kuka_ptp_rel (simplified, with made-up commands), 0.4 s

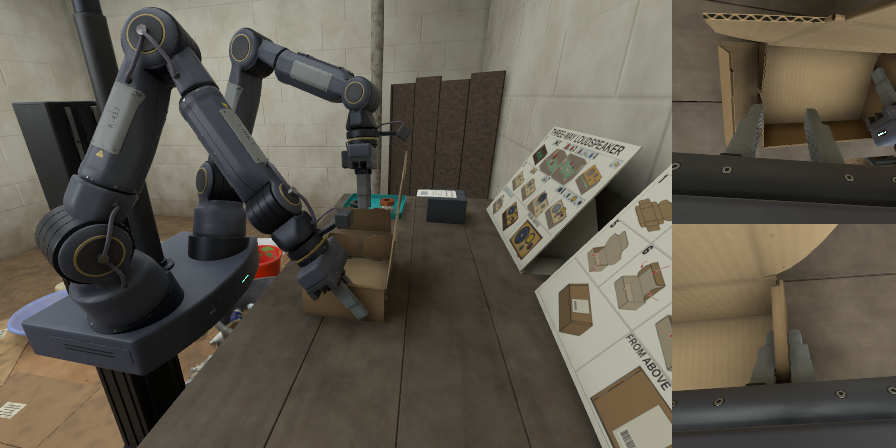R joints -64 48 -60 122 -68 -11 89, 500 -114 884, 62 3 -78, 3 -100 -1, 9. L joints -32 24 -20 92 1 63 14, 473 99 1004, 7 -23 -97, 2 -97 23, 40. Torso joints 460. Base. Camera 582 -580 1219, -23 90 -36, 97 24 -3

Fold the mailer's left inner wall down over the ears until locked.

R: PTP_REL {A1 0.01, A2 -0.02, A3 0.00, A4 0.02, A5 0.03, A6 -0.01, A7 -0.06}
R: GRIP(0.0)
L: PTP_REL {A1 14.04, A2 -3.22, A3 -1.04, A4 1.26, A5 5.85, A6 3.16, A7 -17.37}
